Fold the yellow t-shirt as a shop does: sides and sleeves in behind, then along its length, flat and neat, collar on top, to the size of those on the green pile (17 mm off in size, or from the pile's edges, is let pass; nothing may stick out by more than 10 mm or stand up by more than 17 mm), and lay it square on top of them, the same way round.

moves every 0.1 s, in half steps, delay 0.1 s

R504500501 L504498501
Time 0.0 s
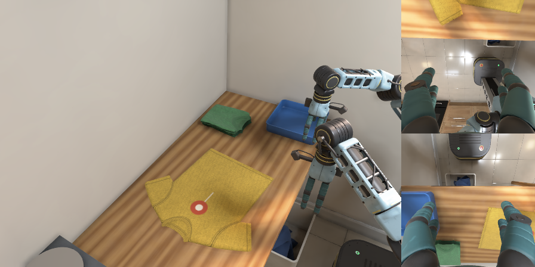C540 R600691482500600500450500413112t519434631i519566631m481566631r481434631e672658498 L578683398500600500550500586112t519566631i519434631m481434631r481566631e614664342

R504496501 L502496500
R504488501e498490500 L502488500e500488502
R502476500e498478500 L502476500e500476502
R502462500e498462500 L504462501e498462500
R502450500e496454499 L504450501e498452502
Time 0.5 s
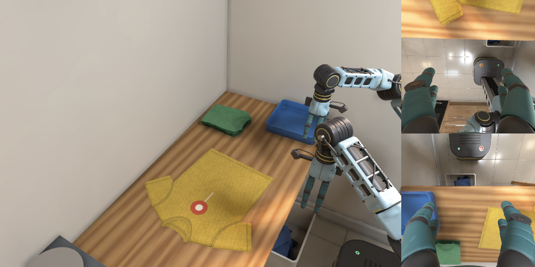C540 R600689482500600500450500414112t519434631i519566631m481566631r481434631e672656497 L578681398500600500550500586112t519566631i519434631m481434631r481566631e614663342

R504438501e496448497 L504438501e499444504
R504432501e495448495 L504430501e501440508
R504436501e497448495 L504434501e501442506
R504442501e496448497 L504440501e499444504
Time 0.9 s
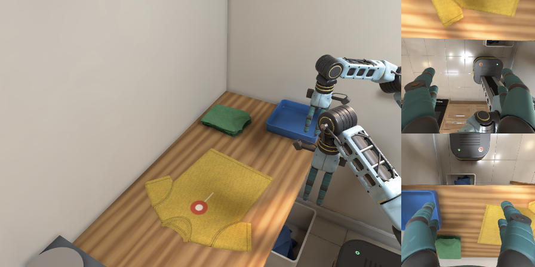C540 R600680482500600500450500414112t519434631i519566631m481566631r481434631e672648497 L578672398500600500550500587112t519566631i519434631m481434631r481566631e614654342

R502446500e498448500 L502446500e500446502
R502446500e498448500 L502446500e498446502
R502444500e498448500 L502444500e498446502
R504444501e498446500 L504444501e500446502
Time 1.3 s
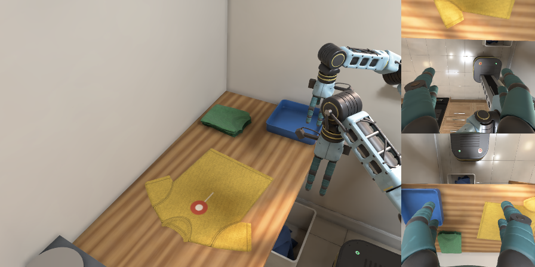C540 R600670482500600500450500414112t519434631i519566631m481566631r481434631e672639497 L578662398500600500550500586112t519566631i519434631m481434631r481566631e615644343

R504446501e500446500 L504446501e500446502
R504448501e500448500 L504448501e500446502
R504448503e498448500 L504448501e500448502
R504448503e498450500 L504448501e498448502
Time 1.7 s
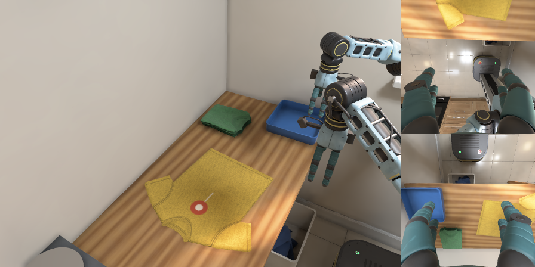C540 R600661482500600500450500413112t519434631i519566631m481566631r481434631e672629497 L578653398500600500550500586112t519566631i519434631m481434631r481566631e615635343

R504446501e498450500 L504446501e498448502
R504446501e498450500 L504446501e498446502
R504446501e498448500 L502444500e500446502
R504448501e498448500 L502446500e500446502
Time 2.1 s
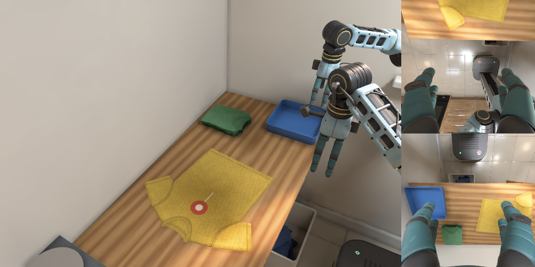C540 R600652482500600500450500413112t519434631i519566631m481566631r481434631e672620497 L578644398500600500550500586112t519566631i519434631m481434631r481566631e615626343

R504450501e498448500 L504448503e498448502
R504456501e499450504 L504456503e498452498
R504466501e499458504 L504466501e496460497
Re499474504
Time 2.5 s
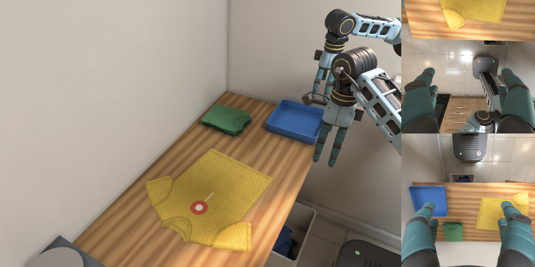C540 R600643482500600500450500414112t519434631i519566631m481566631r481434631e672611497 L578635398500600500550500586112t519566631i519434631m481434631r481566631e615617343

hold
hold
hold
hold
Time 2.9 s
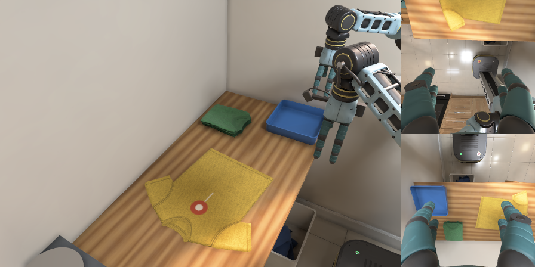C540 R600641482500600500450500413112t519434631i519566631m481566631r481434631e672608498 L578633398500600500550500586112t519566631i519434631m481434631r481566631e614614342

B501503500
B503511500
B506520500
B510529500
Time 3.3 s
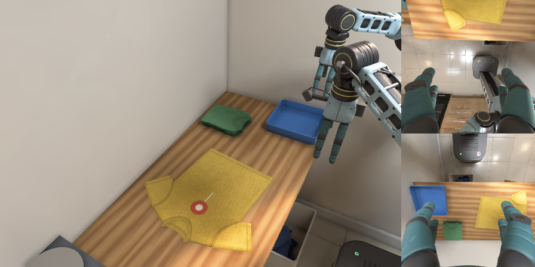C540 R599641481500600499450499414112t519434631i519566631m481566631r481434631e671608496 L576633397500600500550500586112t519566631i519434631m481434631r481566631e613614340

B512537500
B514544500
B516550500
B517554500
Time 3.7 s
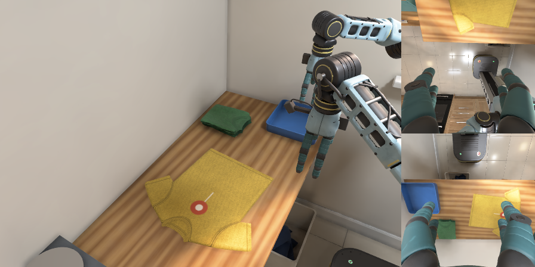C540 R585641468500600500450500414112t519434631i519566631m481566631r481434631e659608486 L562633385500600500550500586112t519566631i519434631m481434631r481566631e601614330

L502498498 B518557500
B519560501
R502498500 B519561501
B519559500
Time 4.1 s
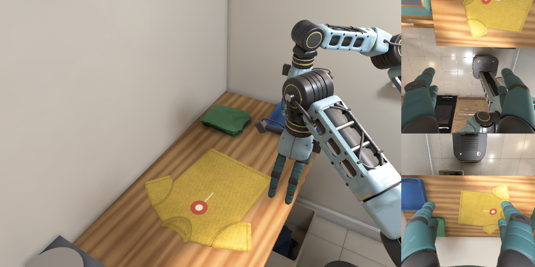C540 R565641450500600500450500413112t519434631i519566631m481566631r481434631e640608468 L543633366500600500550500587112t519566631i519434631m481434631r481566631e582614312

B518557500
B517554500
B516549500
B514542500
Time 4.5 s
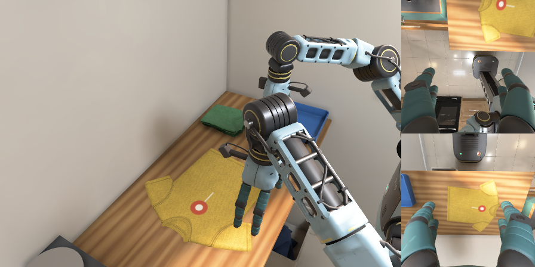C540 R546641433500600500450500413112t519434631i519566631m481566631r481434631e620608450 L523633349501600500550500587112t519566631i519434631m481434631r481566631e563614295

B511535500
B509528500
B506520500
B503510500
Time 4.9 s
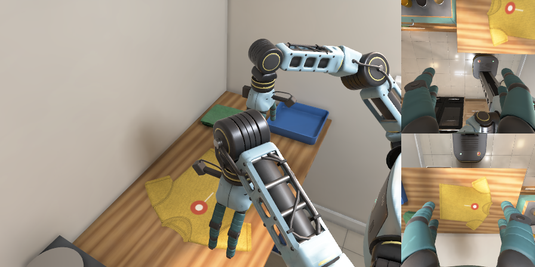C540 R534641422500600500450500413112t519434631i519566631m481566631r481434631e608608439 L512633339501600500550500587112t519566631i519434631m481434631r481566631e550614283

B503503500
B511500500
B522499500
B533499500
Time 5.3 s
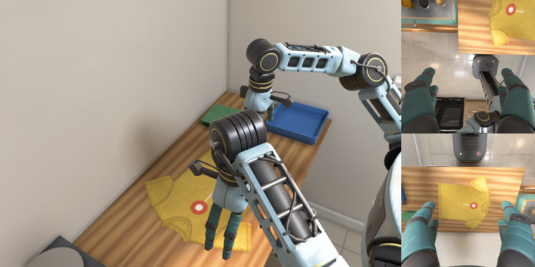C540 R533640423499600500450500413112t519434631i519566631m481566631r481434631e604608438 L510632339500600500550500587112t519566631i519434631m481434631r481566631e546614283

B541500500
B547501500
B550501500
B550500500
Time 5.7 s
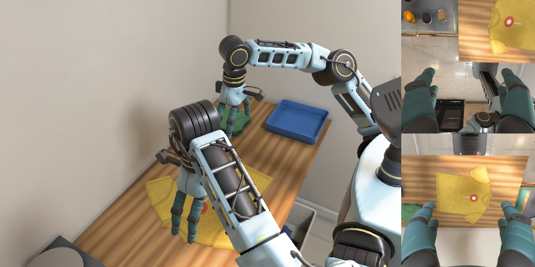C540 R515641432500600500450500413112t519434631i519566631m481566631r481434631e589608446 L492633349501600500550500587112t519566631i519434631m481434631r481566631e532614291

B546500500
B541500500
B533500500
B523500501
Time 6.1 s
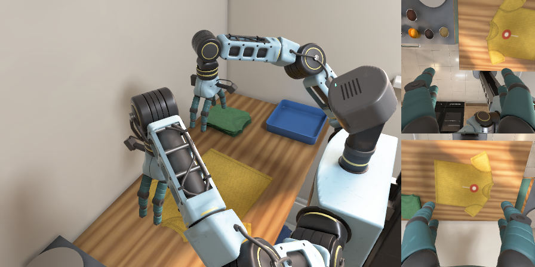C540 R498641442500600500450500413112t519434631i519566631m481566631r481434631e572608457 L475633359501600500550500587112t519566631i519434631m481434631r481566631e514614301

B512500500
hold
hold
hold
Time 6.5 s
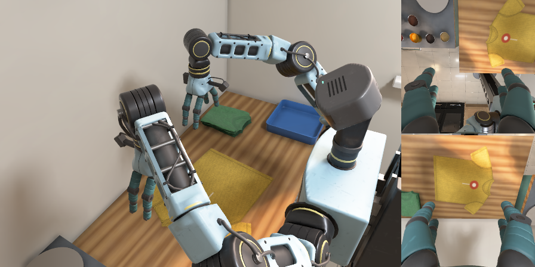C540 R494641444500600500450500413112t519434631i519566631m481566631r481434631e567607460 L472633360500600500550500587112t519566631i519434631m481434631r481566631e509614304

hold
hold
hold
hold
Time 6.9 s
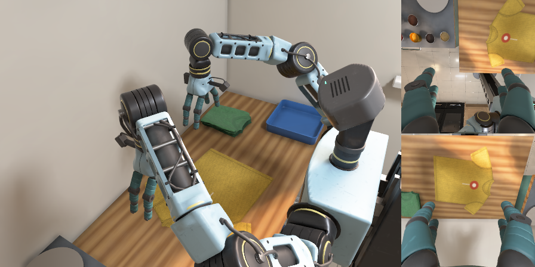C540 R494641444500600500450500413112t519434631i519566631m481566631r481434631e566608460 L472633361501600500550500587112t519566631i519434631m481434631r481566631e509614304

hold
R507506505500504500500t500507500i500493500m500493500r500507500 L505506505500504500500t500493500i500507500m500507500r500493500
R506516511500508500500t500512500i500488500m500488500r500512500 L500516512500508500500t500488500i500512500m500512500r500488500e487510504
R505526517500512500500t500511500 L498526520500512500500t500488500i500512500m500512500r500488500e479516506
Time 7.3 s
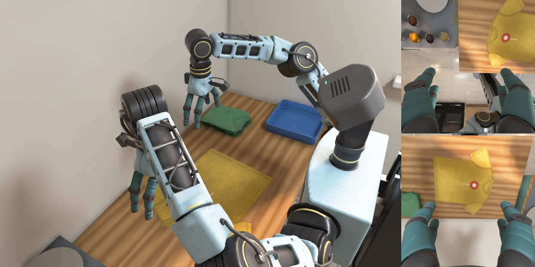C540 R495642444500600500449500414109t519438631i519563632m481563632r481437632e567608460 L472634361500600500551500586109t519562631i519437631m481437631r481563631e509614304

R507530519500514500500t500511499i500489499m500489499r500511499 L497532526500516500500t500489500i500511500m500511500r500489500
R510534522500518500500t500511500i500489500m500489500r500511500e508510534 L499536528500518500500t500489500i500511500m500511500r500489500
R512536525500520500500t500511500i500489500m500489500r500511500 L499540530500520500500t500489500i500511500m500511500r500489500
R513542529500522500500t500512500i500488500m500488500r500512500 L498546534500522500500t500489500i500511500m500511500r500489500
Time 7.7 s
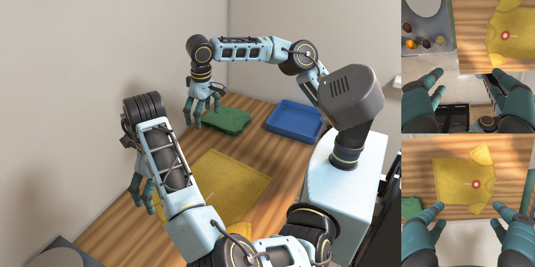C540 R495647448500600500441500419080t519453631i519549631m481549631r481451631e568608464 L471639365501600500559500581080t519547631i519451631m481451631r481549631e506617305

R513546531500524500500t500512500i500489500m500489500r500511500 L495550538500524500500t500489500i500511500m500511500r500489500
R512552533500528500500t500506500i500489500m500489500r500511500 L495556540500526500500t500491500i500511500m500511500r500489500
R512554535500528502500t500509499i500487499m500487499r500513499e511520543 L494558542502528500500t500495500i500504500m500504500r500496500
R514558537500530500500t500503500i500496500m500496500r500504500 L494562546502530502500t500497500i500505500m500505500r500495500
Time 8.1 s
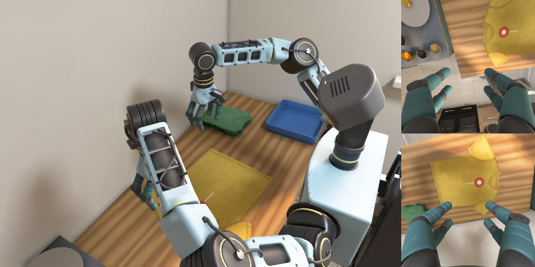C540 R497655453501600500430500428056t519464631i519536631m481536631r481464631e570610470 L470648371501600499570500572056t519535631i519463631m481463631r481537631e503618307

R513560539500532500500t500512498i500485497m500485497r500515497 L493564548502532500500t500496499i500505499m500505499r500495499
R515562541500534500500t500499500i500501500m500501500r500499500 L495568550502534500500t500488498i500518497m500518497r500482497e479508527
R515564541500534500500 L493572552502534500500t500496499i500506499m500506499r500494499
R515568541500534500500e511528543 L492574553502534502500t500503500i500498500m500498500r500502500
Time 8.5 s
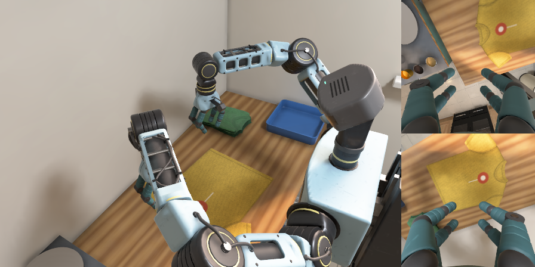C540 R499666460500600500418500443041t519471630i519528630m481528630r481472630e573613477 L468660379501600500582500557039t519528630i519473630m481473630r481527630e499621311

R514570543500536500500e511530541 L492576553502536502500
R514572545500536502500 L492576555500536500500i500494501m500494501
R516572548500538500500 L492578555500538500500
R516572546500538500500e510532534 L492580555502538500500
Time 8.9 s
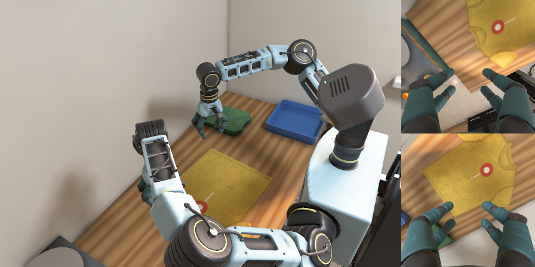C540 R500678467500600500408500461049t519467631i519532631m481532631r481468631e575617483 L466673389501600499592500539049t519533631i519468631m481468631r481532631e495622317

R516574546500538500500e508536534 L492580555502538500500
R516574546502538500500e508542536 L492580557502538500500
R516574546502538500500e508546536 L492580557502538500500
R516574546500538500500 L490580557502538502500
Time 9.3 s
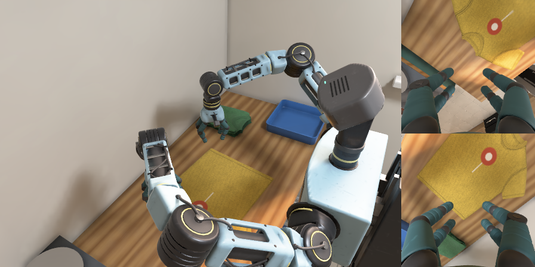C540 R503691475500600500401500483049t519467631i519532631m481532631r481468631e577623489 L464687398501600499599499517050t519533631i519467631m481467631r481533631e490626325

R516572546500538500500e508546532 L490580555502538502500
R514572543500538500500e507548530 L490578555502538502500
R514570543500536502500e508546526 L490578553502538500500
R514570543502536502500e508546524 L490576553502536500500
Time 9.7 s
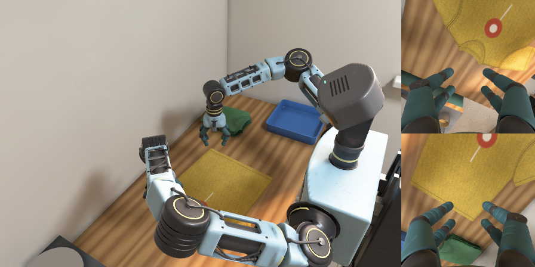C540 R505704483501600500400501506049t519467631i519532631m481532631r481468631e579631495 L462701408500600500600500495050t519533631i519467631m481467631r481533631e486631335

R515568541502536500500e506546521 L491574551502536500500
R513566539502534500500 L491570551502534502500
R513564539500532500500 L491568549502534502500
R512560537500532500500 L492566545502532502500
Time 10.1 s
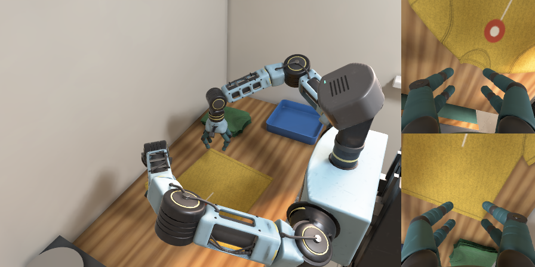C540 R507715490500600500404500526049t519467631i519532631m481532631r481468631e580638499 L461713417501600500597499474050t519533631i519467631m481467631r481533631e484638345

R512558535500530500500e504544513 L492564543502530500500
R512554533502528500500 L492560541502528500500
R511550530502526502500 L493556539502526502500e508538554
R509546528502524502500 L494550535502524502500
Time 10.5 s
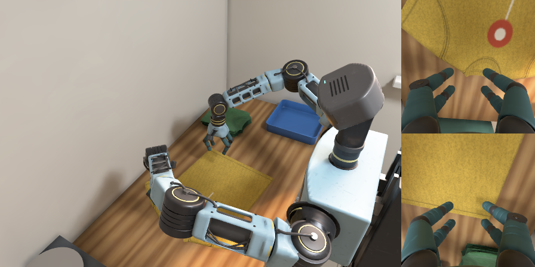C540 R509726496500600500410500543049t519467631i519532631m481532631r481468631e581644501 L459724425501600500590499457050t519533631i519467631m481467631r481533631e484646355

R509542526500524500500 L494546531502524502500
R508538524500522500500 L495542528502522500500
R507534519500518500500 L495538526500518500500
R507530516500516500500 L496532522500516500500
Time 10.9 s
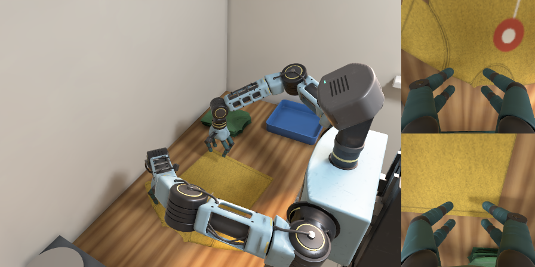C540 R510733501500600500416500555049t519467631i519532631m481532631r481468631e581649502 L458733431501600500584500445050t519533631i519467631m481467631r481533631e486652362

R506524513502512500500 L499526516500512502500
R504514509502508500500 L501516508502508502500
R504506503
hold
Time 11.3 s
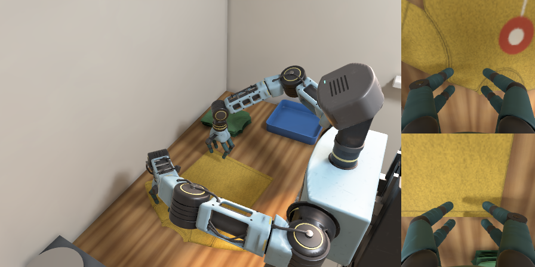C540 R511737504500600500420500560049t519467631i519532631m481532631r481468631e581651502 L457737434500600500580500440050t519533631i519467631m481467631r481533631e487657367

hold
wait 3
R501496496
L503498496
hold
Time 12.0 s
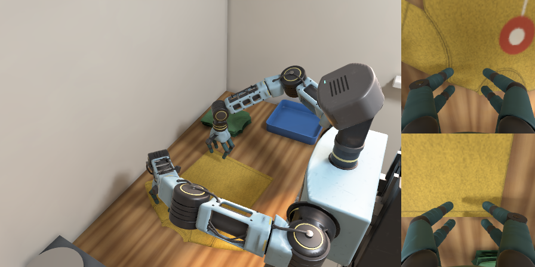C540 R511737504500600501420500561049t519467631i519532631m481532631r481468631e581651502 L457737434500600500580500439050t519533631i519467631m481467631r481533631e487657367

L501498496
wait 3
R502500498 L502500498
R500504498 L500504498
R498508498 L500508498
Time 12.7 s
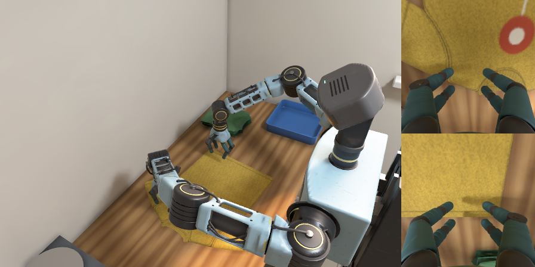C540 R511737503500600501420500561049t519467631i519532631m481532631r481468631e581651502 L457737433500600500580500439050t519533631i519467631m481467631r481533631e487657367

R498512498 L498512498
R498512500 L498514498
R498512500 L496512497500500500500
R498512498 L498512498
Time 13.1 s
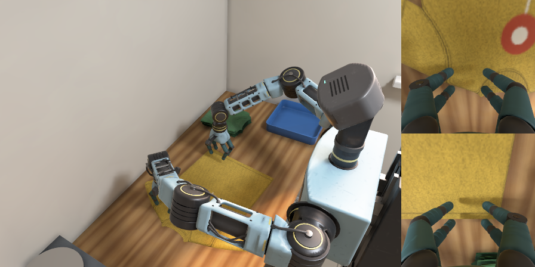C540 R510739504500600500420500561049t519467631i519532631m481532631r481468631e580652502 L457739434500600500580500439050t519533631i519467631m481467631r481533631e488658367

R498512498498500502500 L498512498
R498512498 L498514498
R498512500 L498512500
R496512497500500500500 L498512500
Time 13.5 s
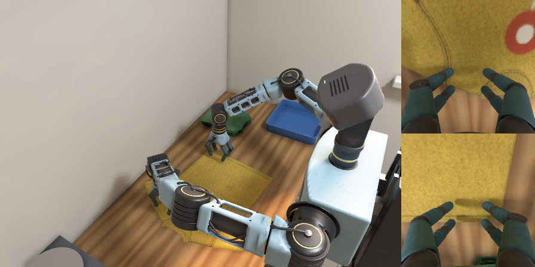C540 R510741504500600500420500561049t519467631i519532631m481532631r481468631e580653502 L456741434500600500580500439050t519533631i519467631m481467631r481533631e488660368

R498510498 L498510498
R498506498
hold
hold
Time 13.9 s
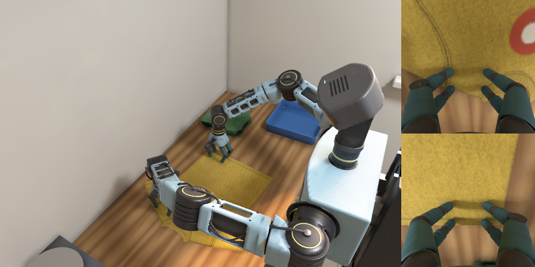C540 R509743504500600499420500561049t519467631i519532631m481532631r481468631e579655502 L456743434500600500580500439050t519533631i519467631m481467631r481533631e488662369

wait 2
R502502498 L502502498
R502504498 L502504498
R502504498 L502506498
R500504498 L500506498
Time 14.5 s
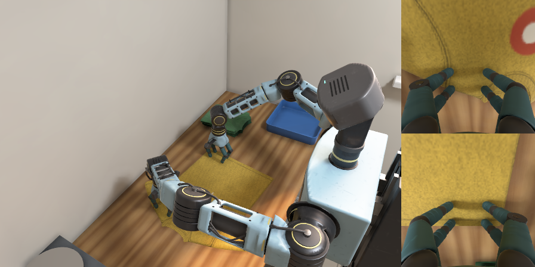C540 R509744504500600499420500561049t519467631i519532631m481532631r481468631e578655501 L456744434500600500580500439050t519533631i519467631m481467631r481533631e489662369

R500506498 L501506496
R500506498
R502506498 L503506496
Ri500501500m500501500 L500506498498500500500t500500501
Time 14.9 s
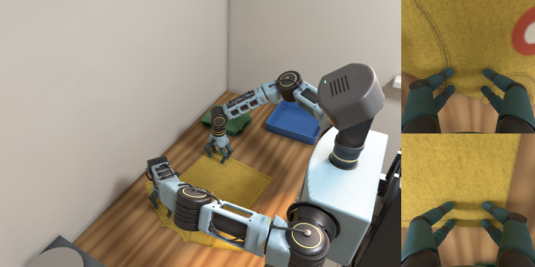C540 R509745504500600500420500561049t519467631i519532631m481532631r481467631e578656501 L456745434500600500580500439050t519533631i519467631m481467631r481533631e489663369

Rr500499500 L500504498
R500504498 Lr500501501
Rt500500501
hold
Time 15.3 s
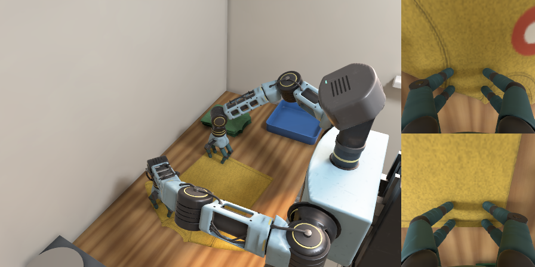C540 R509745504500600500420500561049t519467631i519533631m481533631r481468631e578656501 L456745434500600500579500439050t519533631i519467631m481467631r481533631e489663370

hold
Rt500504500i500495500m500495500r500505500 Lt500496499i500505499m500505499r500495499
Rt500512498i500483497m500483497r500517497 L501506496t500489498i500516497m500516497r500484497
Rt500519495i500472492m500472492r500528492 Lt500483496i500526493m500526493r500474493
Rt500517496 Lt500485496
Rt500509498i500486496m500486496r500514496 Lt500492498i500513496m500512496r500487496
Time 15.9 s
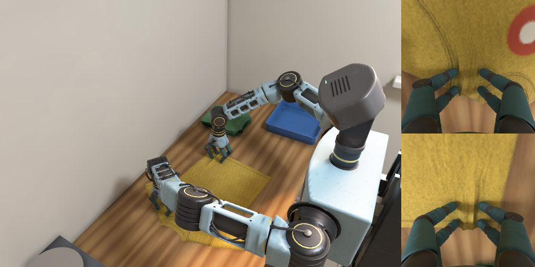C540 R509745504500600499420500561027t519477630i519520629m481520629r481480629e578656501 L456745434500600500580499439029t519524630i519479629m481479629r481521629e489663370

Rt500497501i500503502m500503502r500497502 L502500498t500502501i500497501m500497501r500502501
Rt500489503i500516506m500514505r500486505 Lt500510503i500485505m500485505r500514504
Rt500486504i500520506m500518505r500482505 Lt500512504i500481506m500482506r500518505
Rt500487503i500516504m500517504r500482504 Lt500512503i500485504m500485504
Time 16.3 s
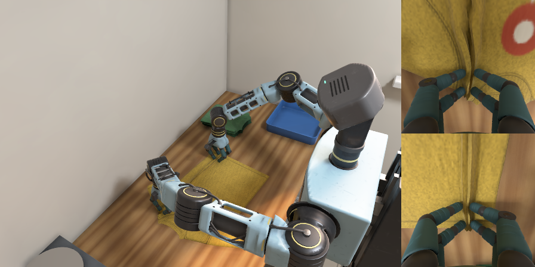C540 R509745504500600499420500561015t519482628i519513627m481513627r481487628e578656501 L456745434500600499580500439017t519519628i519486627m481485627r481514627e489663370

Rt500490502i500513502m500514502r500485502 Lt500510502i500489502m500490502r500511502
Rt500493501i500509501m500510501r500488501 Lt500507501i500492501m500493501r500508501
Ri500507501m500508501 Lt500505501i500493501r500506501
Rt500504499i500495499m500495499r500505499 Lt500497500i500504500m500505500r500496500
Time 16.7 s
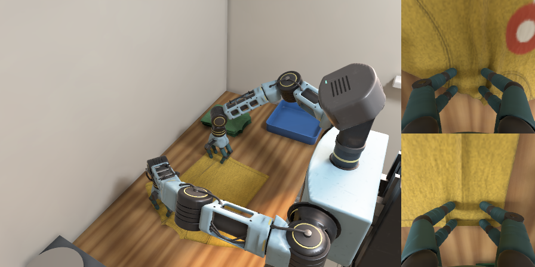C540 R509745504500600499421500561043t519469631i519529631m481529631r481470631e578656501 L456745434500600500580500439042t519530631i519472631m481472631r481528631e489663370

Rt500516496i500476493m500476494r500524494 Lt500485497i500521495m500521495r500479495
Rt500528490i500460482m500460483r500541483 Lt500474491i500537485m500537485r500463485
Rt500530487i500457476m500457477r500544477 Lt500470488i500541478m500540478r500459478
Rt500519492i500474486m500474486r500526486 Lt500482493i500525488m500524488r500475488
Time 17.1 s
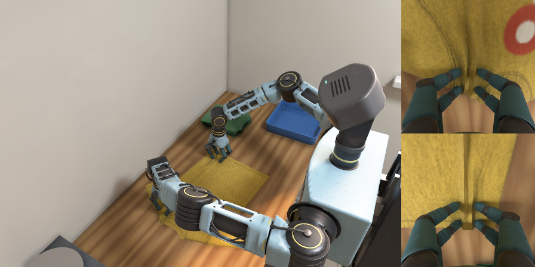C540 R509745504500600499420500561012t519483628i519511626m481512627r481487627e578656501 L456745434500600499580499439015t519518629i519487627m481487628r481514628e489664370

R503500496t500510498i500487496m500485494r500516494 L503500496t500493499i500508498m500512495r500487495
Rt500504501i500496501m500493499r500507499 L503502496t500498501i500502501m500505499r500494499
R502502498t500502501i500499501m500497500r500504500 Lt500500501i500499502m500503500r500497500
R500504498t500501501i500501501m500498501r500501501 Lt500501501i500497502m500501501r500499501
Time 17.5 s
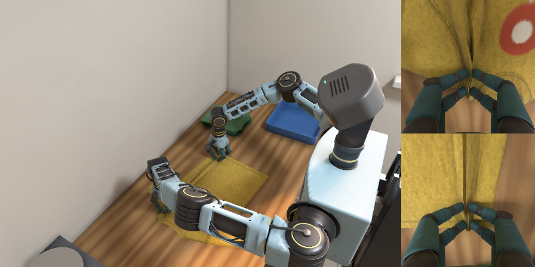C540 R509745504500600500420500561003t518487628i519506626m481509627r481490627e578656501 L456745434500600500580500439001t519512627i519494626m481491627r481509627e489664370

Rt500500501i500501501m500500501r500500501 L502504498t500502502i500496503m500499502r500501502
Rt500499502i500502502m500501502r500498502 L502506498t500503502i500495503m500498502r500502502
R502506498i500502502m500502502 Lt500503502i500495503m500498502r500503502
Rt500498501i500503501m500502501r500498501 Li500495502m500497501
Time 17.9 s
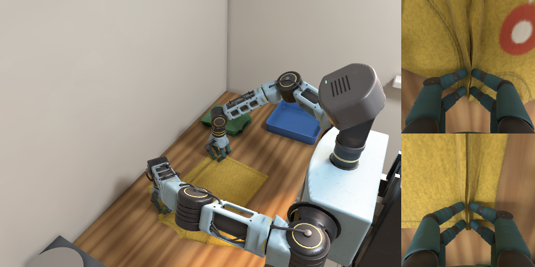C540 R509745504500600500420500561006t518487629i519510629m481510629r481489629e578656501 L456745434500600500580500439005t519513629i519492628m481490629r481510629e489664370

Rt500495501i500506501m500506501r500495501 L500506498t500505502i500492503m500494502r500506502
R500506500t500492501i500510502m500510502r500490502 Lt500508502i500488503m500490502r500510502
Rt500491501i500511502m500511502r500489502 Lt500509502i500487503m500489502r500512502
Rt500491502i500511502m500511502r500489502 Lt500509501i500487502m500489501r500511501
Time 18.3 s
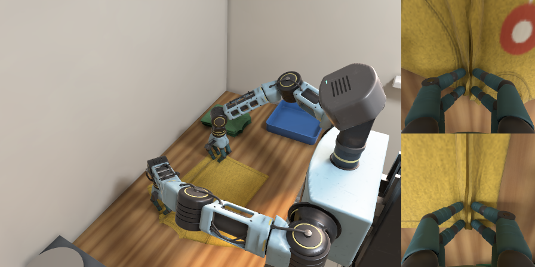C540 R509745504500600499421500561015t518483630i519515630m481515629r481485629e578656501 L456745434500600500580500439014t519516630i519486630m481485630r481514630e489664370

Rt500493502i500510502m500510502r500490502 L502506498t500508501i500489501m500491501r500510501
R502506498i500509502m500509502r500491502 Lt500507501i500491501m500492501r500508501
R502506498t500495501i500507501m500507502 Li500492501r500507501
R502506498t500502500i500497500m500497500r500503500 L500506498t500498500i500504500m500504500r500496500
